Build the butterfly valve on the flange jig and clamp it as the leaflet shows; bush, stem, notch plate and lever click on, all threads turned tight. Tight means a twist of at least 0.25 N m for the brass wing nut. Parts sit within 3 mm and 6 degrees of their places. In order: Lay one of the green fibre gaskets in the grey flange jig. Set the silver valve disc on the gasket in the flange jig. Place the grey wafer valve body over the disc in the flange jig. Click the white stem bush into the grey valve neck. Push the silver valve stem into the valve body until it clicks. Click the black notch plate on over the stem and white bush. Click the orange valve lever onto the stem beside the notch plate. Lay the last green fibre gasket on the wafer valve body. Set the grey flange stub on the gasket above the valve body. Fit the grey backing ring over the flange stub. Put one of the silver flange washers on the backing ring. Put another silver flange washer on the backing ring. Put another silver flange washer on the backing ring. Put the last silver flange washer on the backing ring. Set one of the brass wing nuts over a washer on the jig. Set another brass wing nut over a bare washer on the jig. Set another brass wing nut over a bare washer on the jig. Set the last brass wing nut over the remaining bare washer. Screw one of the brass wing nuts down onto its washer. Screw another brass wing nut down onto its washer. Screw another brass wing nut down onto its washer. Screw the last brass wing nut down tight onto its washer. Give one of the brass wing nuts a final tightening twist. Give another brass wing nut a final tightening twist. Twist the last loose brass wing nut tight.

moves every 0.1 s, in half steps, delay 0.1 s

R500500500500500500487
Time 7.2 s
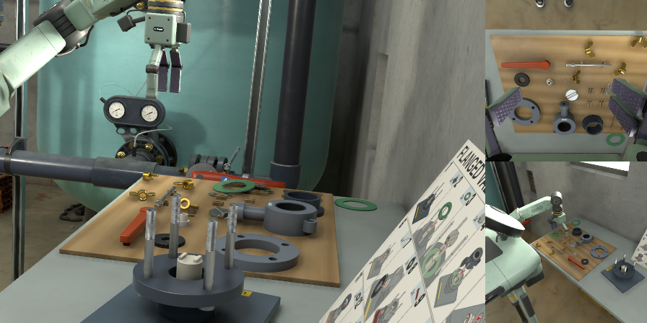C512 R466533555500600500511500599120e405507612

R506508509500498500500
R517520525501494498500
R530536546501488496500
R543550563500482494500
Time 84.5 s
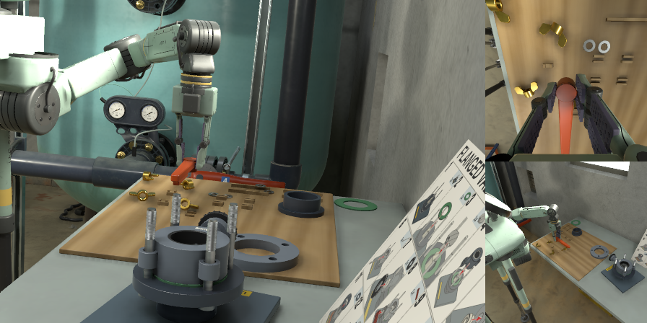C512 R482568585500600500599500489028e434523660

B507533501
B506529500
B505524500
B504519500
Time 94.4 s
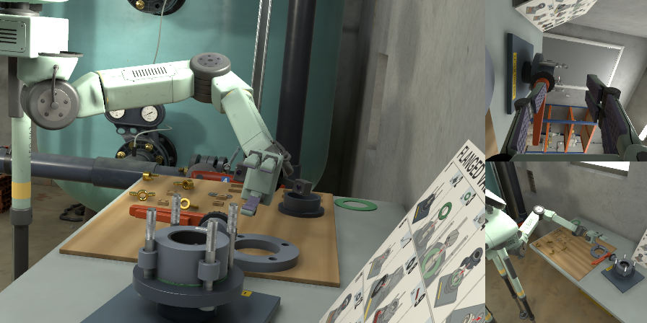C512 R513557497490490401520402508064e485531635

R577438586469452541534
R573456578469456533500e458646562
R569472576474460527500e462626536
R565480568477464524500
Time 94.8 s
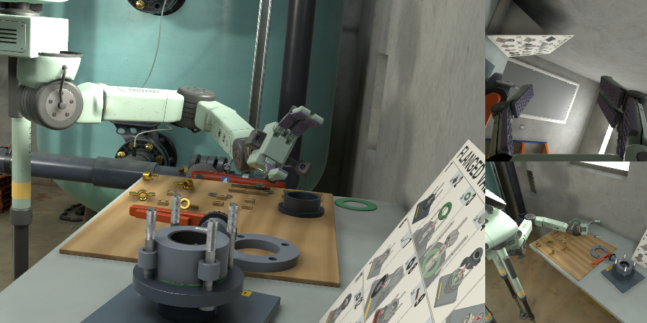C512 R529543515528472408540416538099e476554654

R562490567478460526500
R563502562482456525500
R563514562485450529500e508432500
R564524566487444538500e514424490
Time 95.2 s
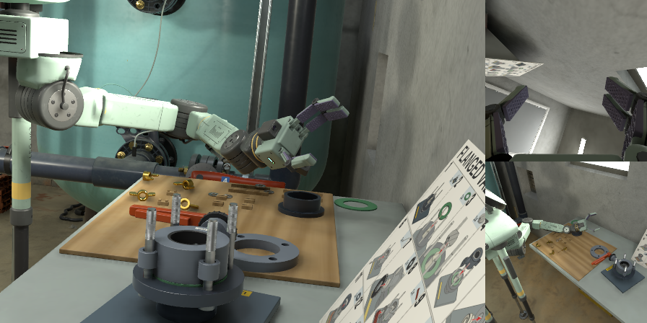C512 R543541529558467426539432561107e472557658

R564536573491440548500
R560546576497442554500
R557548578501446562500e512414474
R554548581504454567500e501402481
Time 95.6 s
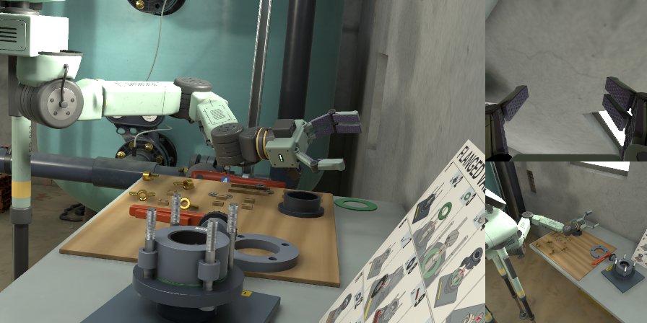C512 R557549547592493462529449581107e475539655

R549548589508462572500e490412492
R544546592506474575500e487458505
R541546597505482579500e488480509
R537544604505492579500e495498505
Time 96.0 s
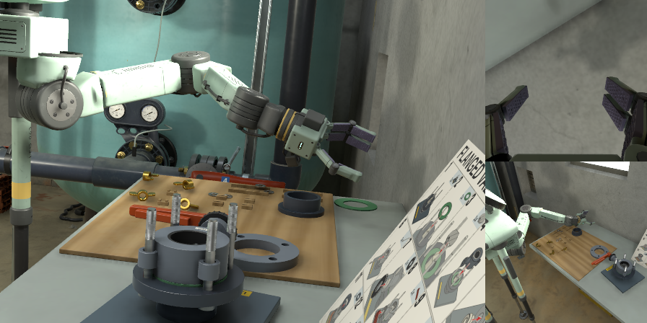C512 R567558563592537485531459586107e473529655

R529538608508498581500e504496493
R520534611512502581500e518492473
R511526602514506579500e532490449
R505528592514508571500e543494432
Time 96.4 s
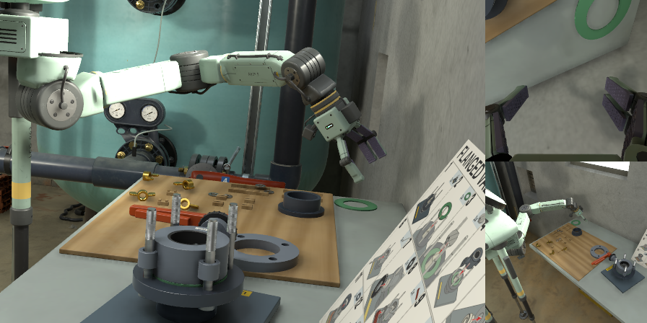C512 R574566586557582491547477585107e474528653

R501532584514506563500e546498420
R497544569511506553500e542504419
R497564552509504543500e535518425
R497570536507502527500
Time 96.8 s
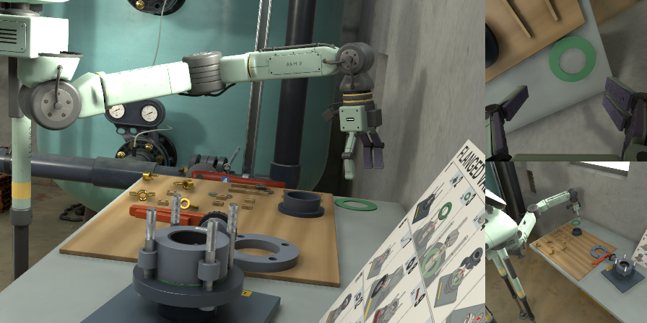C512 R574572604513599496558495581107e483528638

R499560519507500513500
R500534506505500503500
R500514500
hold
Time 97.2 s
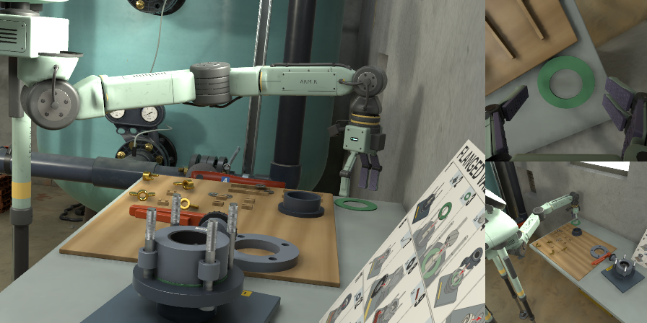C512 R573584609500600500559500580107e487533632

hold
hold
R502514500
R504526499
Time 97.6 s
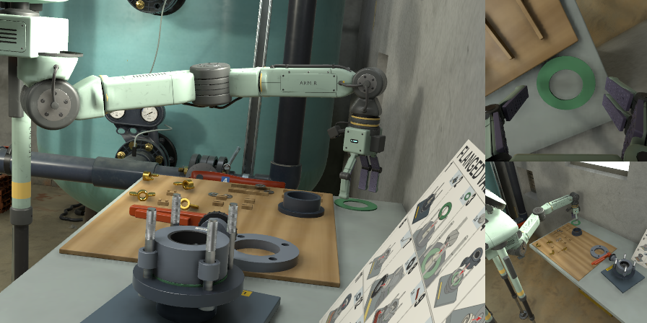C512 R574585609500600500559500580107e487534632

R501528498
R500520498
R500510500
hold
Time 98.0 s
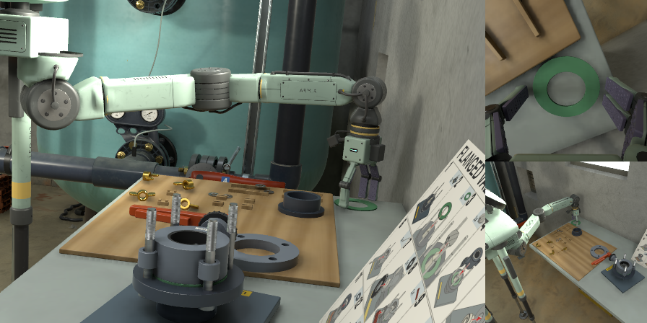C512 R574590608500600500559500580107e487536632

hold
R500500500500500500486
hold
hold
hold
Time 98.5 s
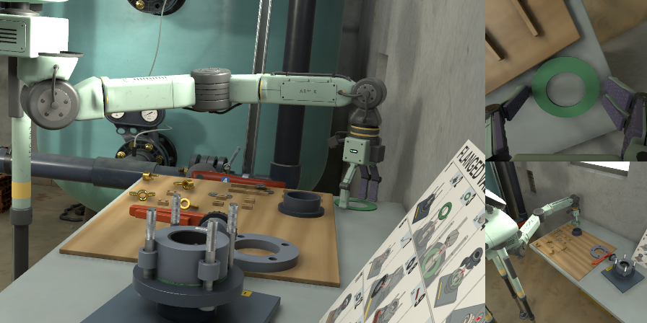C512 R574590609500600500559500580104e487536632

hold
hold
hold
R500502500500500500496
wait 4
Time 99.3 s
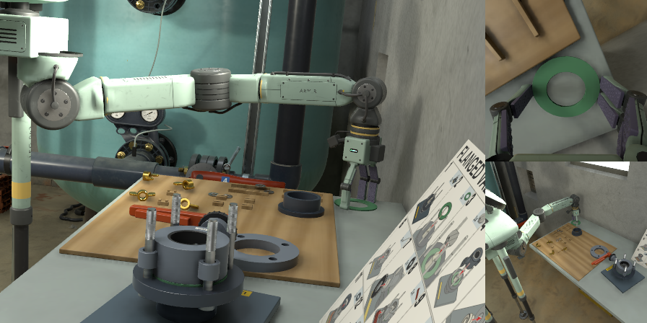C512 R574590609500600500559500580095e487536632

hold
hold
R500482500
R500460500
R500438500
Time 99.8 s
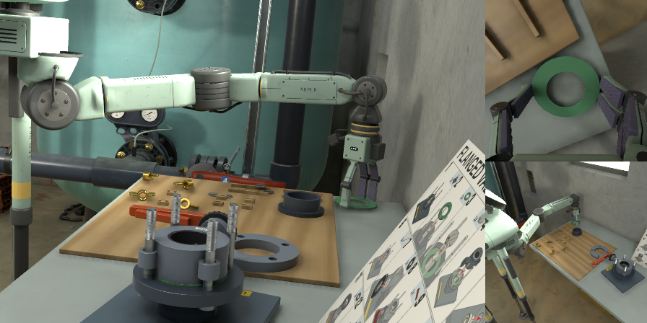C512 R574587609500600500559500580095e487536632

R500430500
R500444500
R500464500e500478485
R500482500e500486492
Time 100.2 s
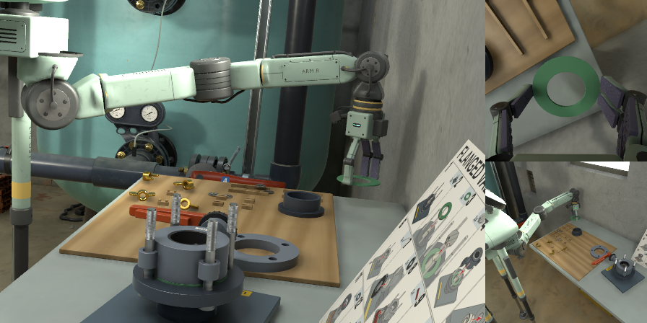C512 R574575609500600500559500580095e487530629

Re501492496
hold
hold
hold
B499497500
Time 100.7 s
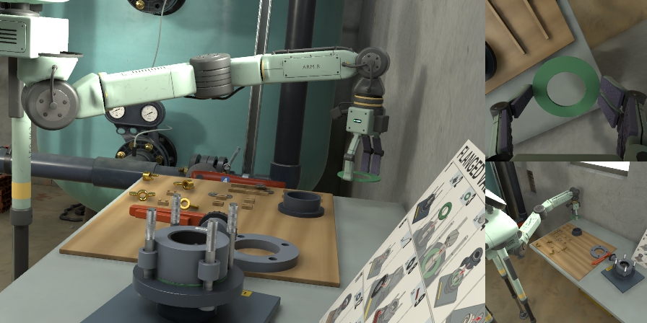C512 R574573609500600500559500580095e487528627

B498492500
R500500498 B497486500
B496481500
B495476500
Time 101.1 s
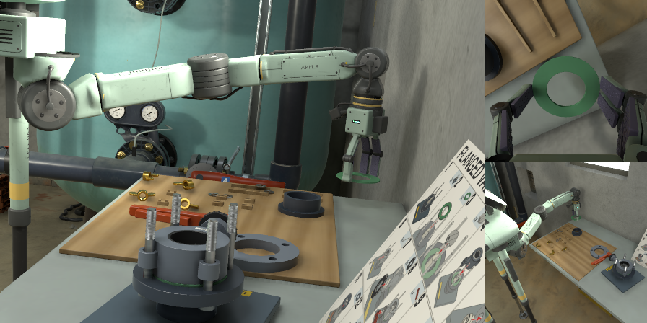C512 R573573605500600500559500580095e486528625

B494471500
B493467500
B493464500
B492461501
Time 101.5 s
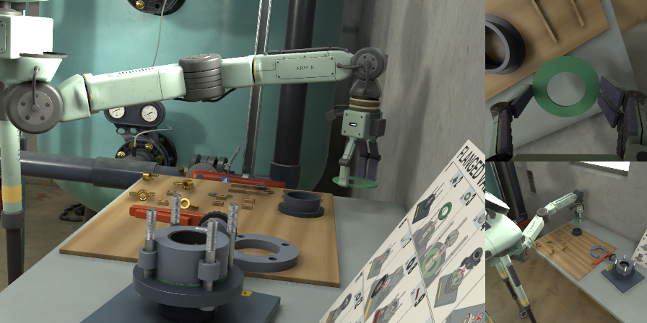C512 R569574592500600500559500580095e482528613

B492459501
B491457500
B491457500
B491457500
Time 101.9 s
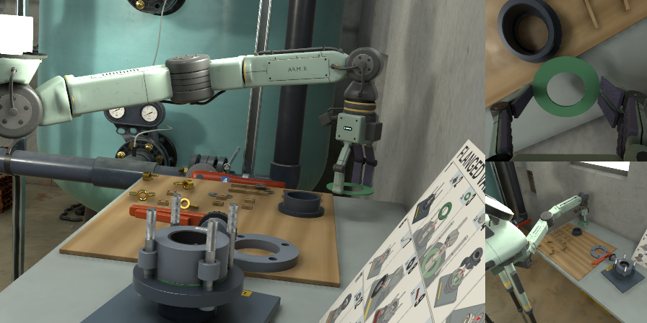C512 R563573575500600500559500581095e477528597

B491458500
B491460500
B492462500
B493466501
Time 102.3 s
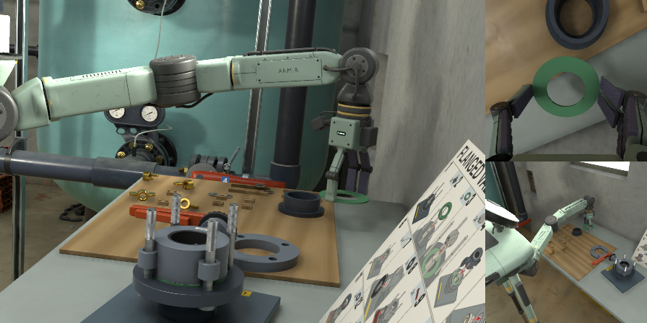C512 R557573558500600500559500581095e471528579

B494469501
B494473500
B495478500
B496483500
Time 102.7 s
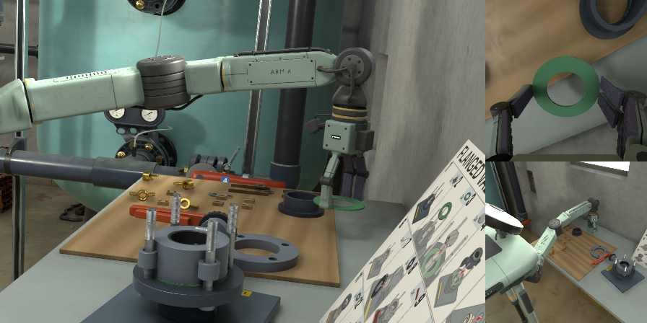C512 R553573546500600500559500581095e467528566

B498488500
B499494500
hold
hold
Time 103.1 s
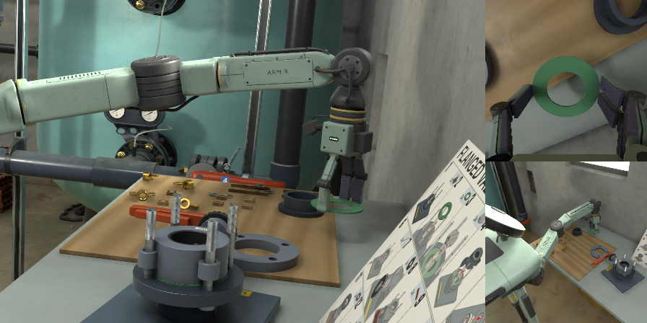C512 R552573542500600500559500581095e465528561

hold
hold
R487488481500508500500
R473474457500516500500
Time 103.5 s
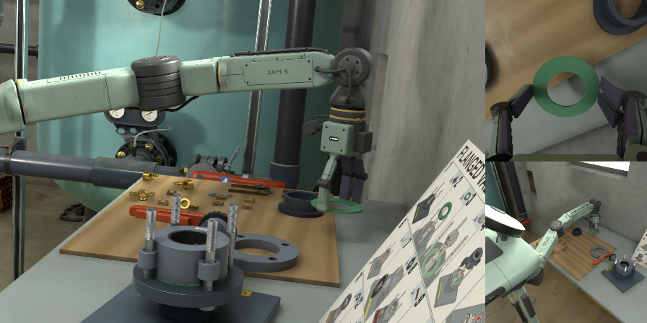C512 R552573542500600500560500580095e465528561

R458458430500524500500
R445450411500532502500e489470507
R438446400500536502500e491466498
R435446397499538502500e493468489
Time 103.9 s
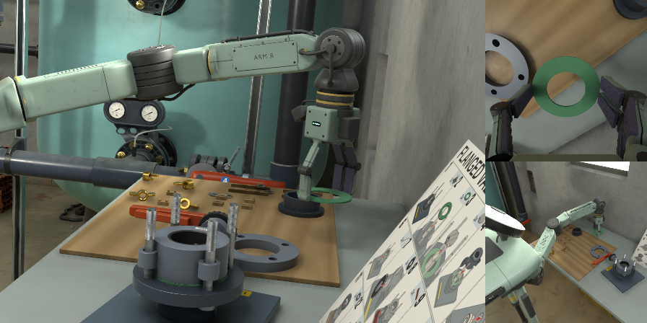C512 R542564526500600501574499567095e463523564

R431446391499540502500e497470480
R431448390499540502500e501474471
R430454386499542502500e503476462
R433460389500540502500e505480455
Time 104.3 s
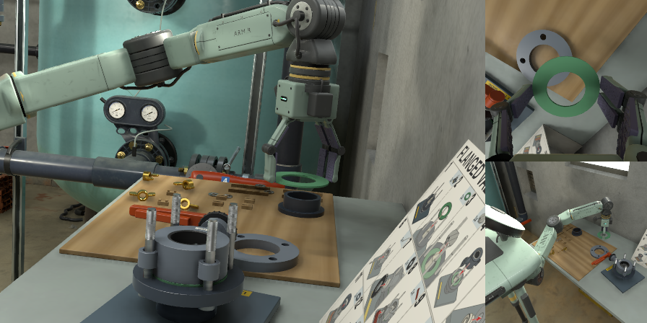C512 R527553503500600500590500543095e462517561

R432466387499542502500e506482449
R430472388499542502500e507486445
R428482384499542502500e508492440
R430490386500540500500e509496436
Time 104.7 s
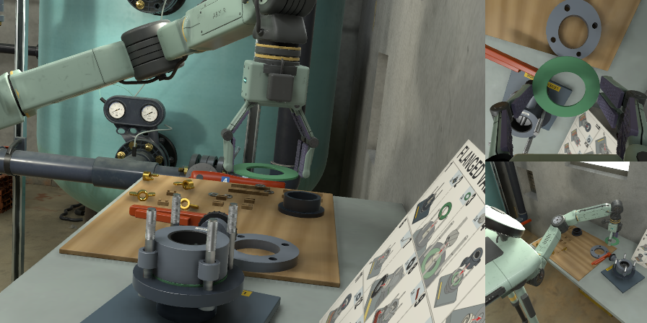C512 R512546479499600500599501513095e463513550

R430500386500542500500e507500430
R431504390498540500500e505502429
R438504402499536502500e502504434
R451504422499528502500e500504444
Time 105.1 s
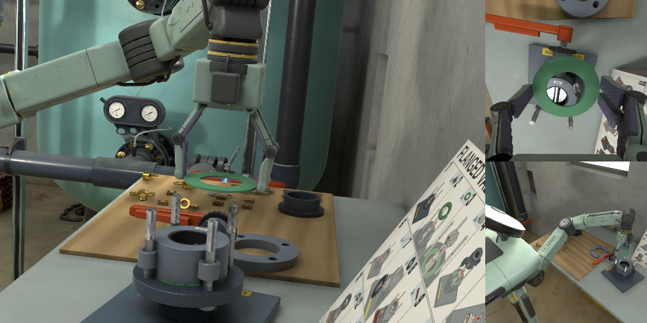C512 R497546455499600501599501483095e464512535

R468512448498518500500
R485518475498510500500
R496514493
R500504500
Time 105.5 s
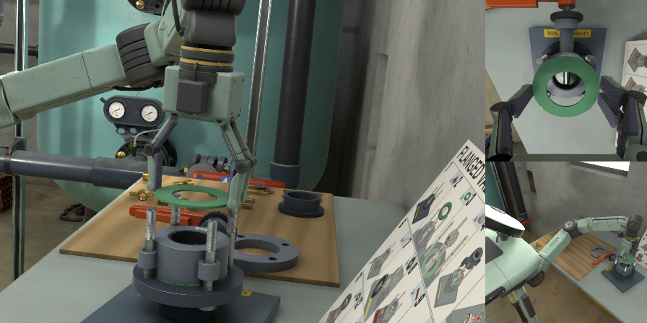C512 R491549445498600500596502471095e464514527

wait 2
R500500500
hold
R500502500
R500510502500500498500
R500522502499500496500
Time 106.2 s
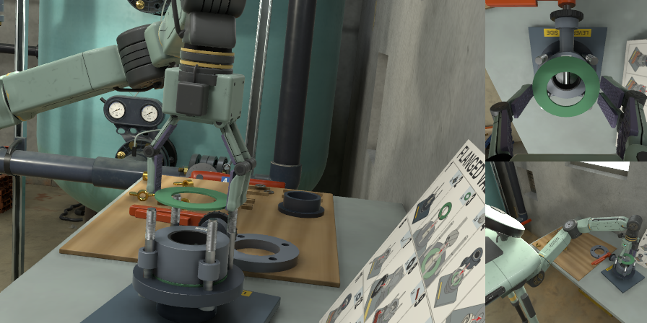C512 R491549445498600500596502471095e465514527

R500538502
R500550500
R500548500e506518509
R500536500e504510507
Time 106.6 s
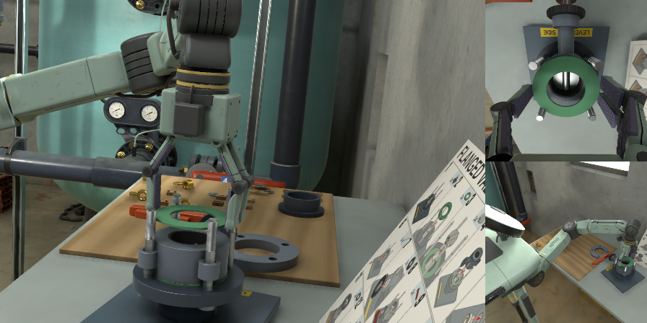C512 R492557445500600500596500471095e466518529

R500518500
hold
hold
R500500500500500500510
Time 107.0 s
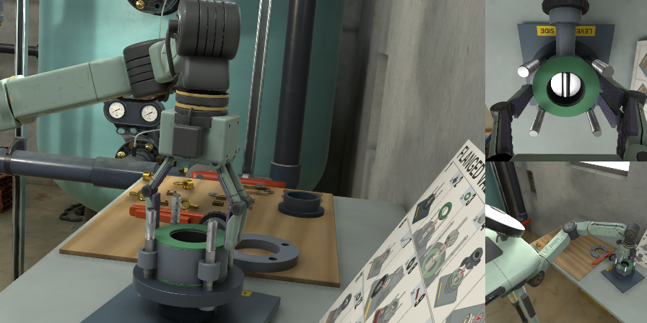C512 R492562445500600500596500471095e467520530

R500500500500500500509
hold
hold
hold
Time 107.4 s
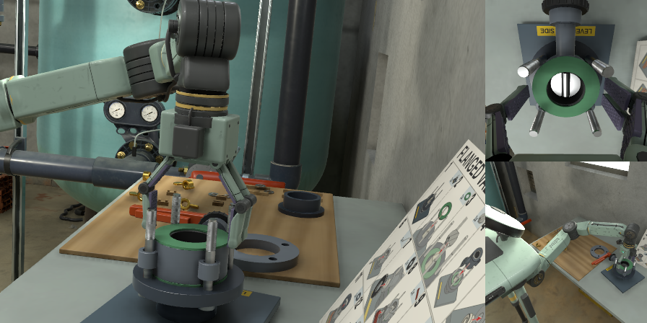C512 R492562445500600500596500471104e467520530

hold
R500476502
R502452508500498500500
R509436527500494500500
R519436551500488500486e489468530
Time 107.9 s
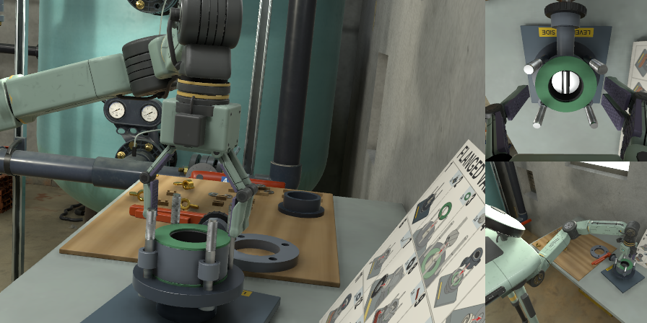C512 R492557446500600500596500471104e466518530

R531454581500482500500e488472559
R539474606500478500500e490488583
R544490619500476502500e489498589
R546496627500474502500e486502592
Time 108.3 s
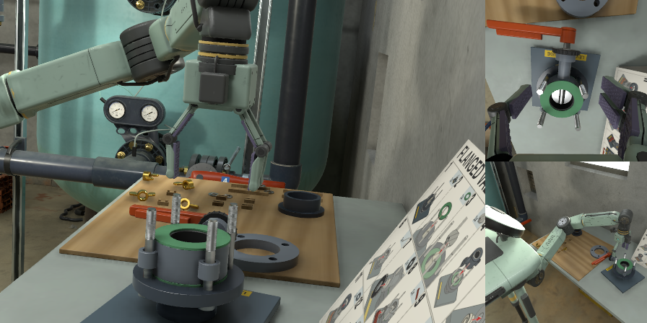C512 R498547462500600499599500483095e464513542

R544498627500474500500e481502589
R544502627502474500500e478504584
R545506623502474500500e479506571
R546512625502474500500e476510570
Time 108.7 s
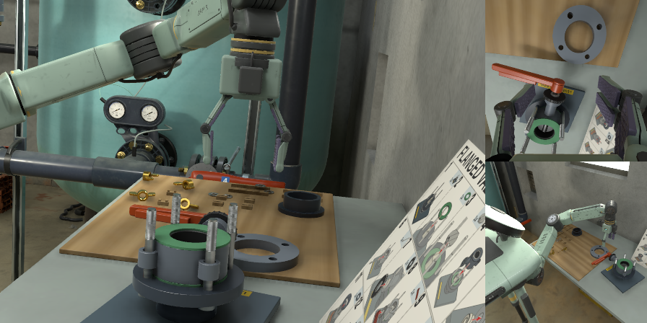C512 R507546489500600499600500502090e460513561

R545518623500474500500e477512564
R544522619500474502500e475516558
R545530623502474501500e476518553
R542534619502476500500e479518547
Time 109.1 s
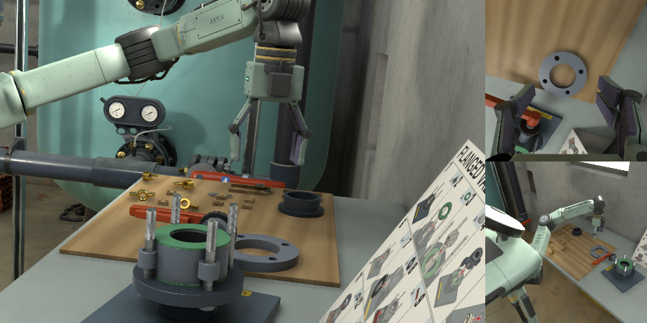C512 R517550515500600499598500522090e455516575

R545540621502474500500e478522545
R542542619500476500500e485524537
R543546613502476500500e485526531
R541548613502476500500e491524523
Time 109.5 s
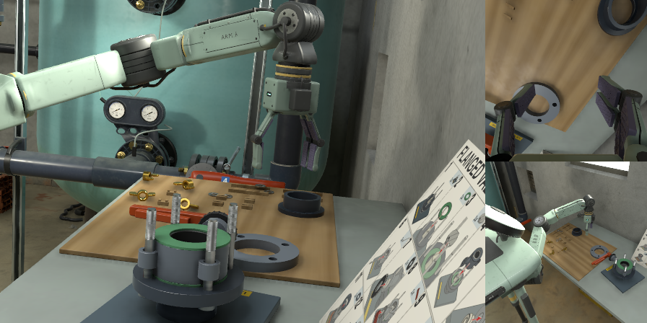C512 R528559544499600499591501541090e451522586

R543550615502476500500e496526516
R540548611501476498500e499526513
R537544598501480498500e507522502
R531538581502484500500e505522497
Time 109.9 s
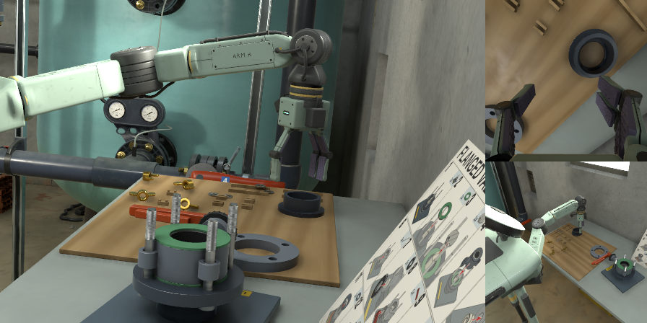C512 R535568565499600500583501555090e450526588

R521532550502490500500e507514494
R512526524501494498500e502512501
R504516507
hold
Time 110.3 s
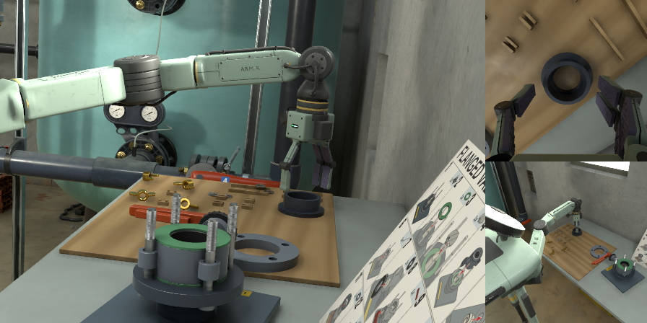C512 R540575578500600500578500562090e452530587

R501500498
hold
hold
hold
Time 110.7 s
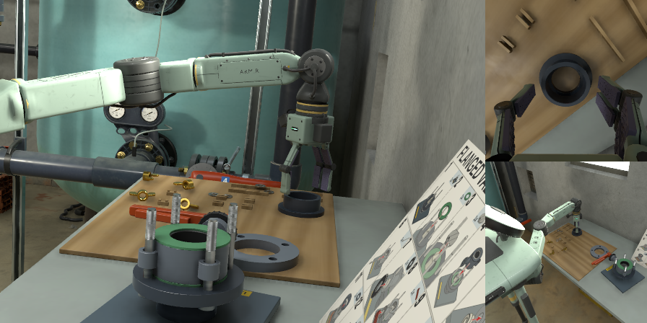C512 R540576578500600500578500562090e452531588

R498516500
R498530500
R498534500
R500526500
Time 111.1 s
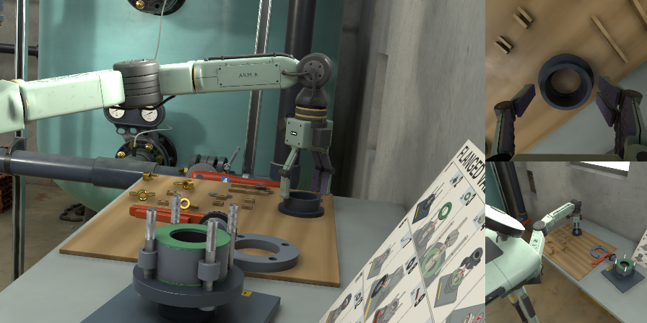C512 R540579578500600500578500562090e451532589

hold
R500504500
R500500500500500500479
hold
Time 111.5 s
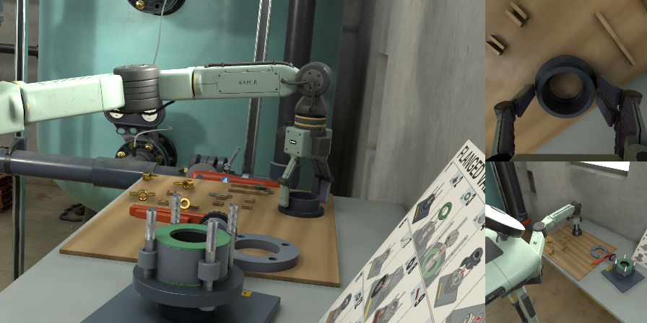C512 R540583578500600500578500562090e451534589

hold
hold
hold
hold
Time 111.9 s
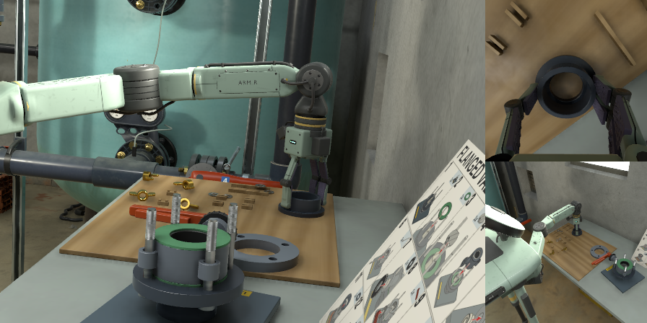C512 R540583578500600500578500562076e451534589

hold
R500500500500500500492
hold
hold
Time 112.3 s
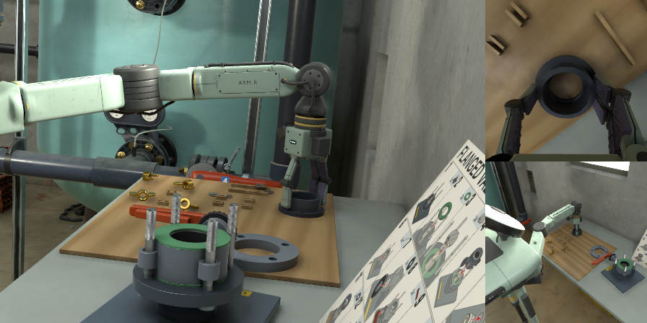C512 R540583578500600500578500562076e451534589

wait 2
R499480496
R495460489500502500500
R486450462500508500500e495470497
R475452434500514500500e490470502
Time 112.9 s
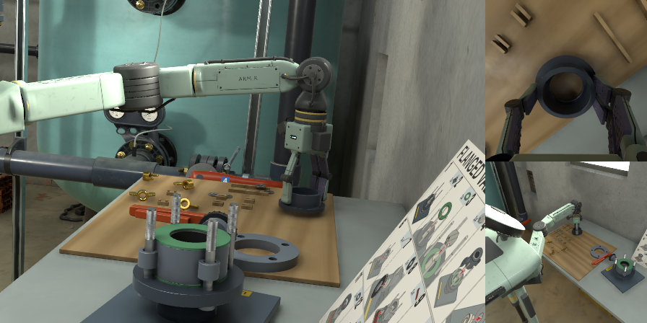C512 R540579577500600500578500562076e451533589

R467448411500518500500e494470500
R461442396499522502500e496472493
R460440390499524502500e504470483
R461442388499524502500e508470475
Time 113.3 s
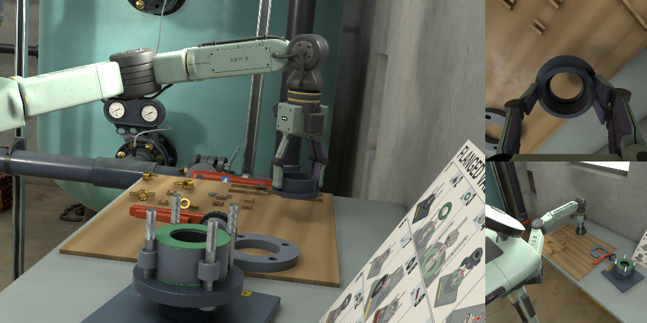C512 R533568560500600500586499552076e449526589

R459442385498524500500e513468470
R459444387500524500500e514470466
R459446385500524500500e518472458
R458452381499524502500e521474451
